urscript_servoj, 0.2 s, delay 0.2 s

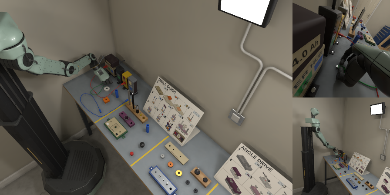R joints -77 35 33 -37 -86 141, 347 505 4, 19 15 -97, 62 -78 0, 1, tips 23 41 129, 27 67 132, 8 55 76, -14 52 67. Torso joints 825. Base. Camera 741 -776 1379, -4 63 -77, 100 6 0
servoj([-1.3388, 0.6158, 0.5823, -0.6405, -1.4930, 2.4679])
rq_move(253)
set_thumb([0.023, 0.041, 0.129])
set_index([0.027, 0.067, 0.132])
set_middle([0.008, 0.055, 0.076])
set_ring([-0.014, 0.052, 0.067])
set_torso([0.825])
set_base([0.000, 0.000, 0.0000])

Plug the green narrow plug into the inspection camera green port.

servoj([-1.3380, 0.6140, 0.5875, -0.6380, -1.4941, 2.4647])
rq_move(255)
set_thumb([0.025, 0.051, 0.124])
set_index([0.027, 0.057, 0.126])
set_middle([0.008, 0.055, 0.075])
set_ring([-0.014, 0.052, 0.066])
set_base([0.000, 0.000, -0.0001])
